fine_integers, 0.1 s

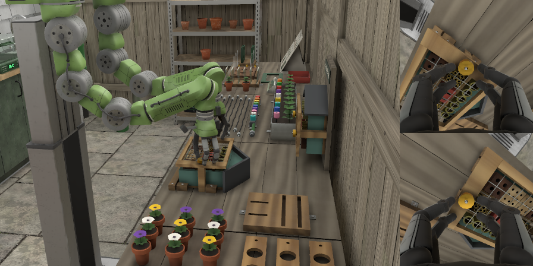R 509 -109 126, 0 0 -100, -55 83 0, 40, tips 18 -28 147, 18 28 146, -18 28 146, -18 -28 146. L 502 106 127, 0 0 -100, 80 60 1, 40, tips 18 28 147, 18 -28 147, -18 -28 147, -18 28 147. Base. Camera 788 -1544 771, -19 92 -35, 98 19 -3
50922,-10852,12594,9028,-30040,46,4009,1835,-2784,14677,1842,2825,14637,-1842,2793,14644,-1842,-2839,14631,50233,10634,12683,14070,28059,67,4024,1823,2812,14681,1842,-2811,14663,-1842,-2819,14655,-1842,2812,14669,0,0,0

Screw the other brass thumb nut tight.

50891,-10859,12611,8777,-30168,0,3724,1833,-2487,14676,1842,2572,14640,-1842,2533,14642,-1842,-2584,14634,50231,10630,12666,13953,28117,68,3703,1825,2512,14679,1842,-2505,14666,-1842,-2558,14655,-1842,2507,14672,-19,-21,-2
